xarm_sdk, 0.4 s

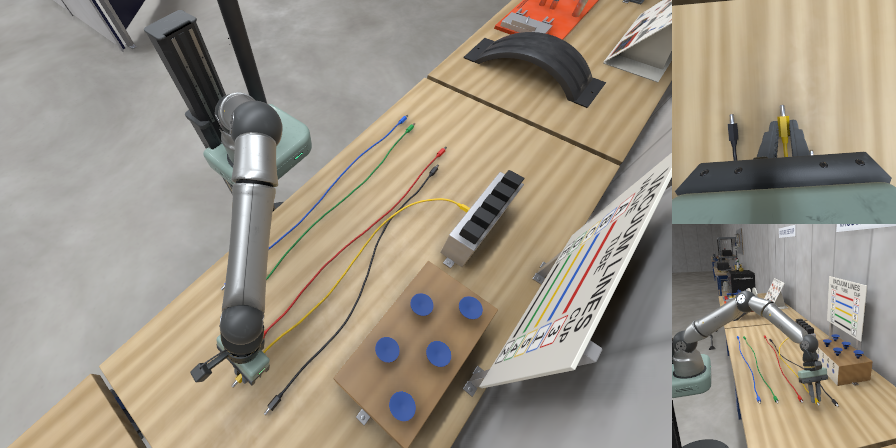R 554 -455 45, 1 -37 -93, -100 -2 0, 16. Base. Camera 793 -344 822, -37 34 -86, 74 67 -6
arm.set_servo_cartesian([554.1, -455.3, 44.7, -180.0, -21.9, -88.6])
arm.set_gripper_position(120)
base.move(0.0, 0.0, 0.0)

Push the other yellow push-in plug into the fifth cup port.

arm.set_servo_cartesian([568.1, -430.8, 80.4, -180.0, -21.9, -71.3])
arm.set_gripper_position(0)
